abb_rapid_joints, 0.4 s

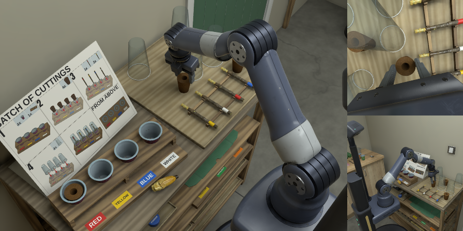R joints 7 52 65 -13 61 79, 620 -114 77, 3 -21 -98, -99 -17 1, 52. Torso joints 492. Base. Camera -55 625 1139, 43 -44 -79, -71 -71 1
MoveAbsJ [7.0,52.2,64.5,-13.3,60.6,79.5], vmax, fine, tool0;
g_MoveTo 52.0;
Set_torso [492.2];
Set_base [0.0,0.0,0.0];

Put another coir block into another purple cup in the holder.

MoveAbsJ [5.2,48.3,64.9,-13.0,64.1,78.3], vmax, fine, tool0;
g_MoveTo 46.0;
Set_base [0.2,-0.1,0.0];
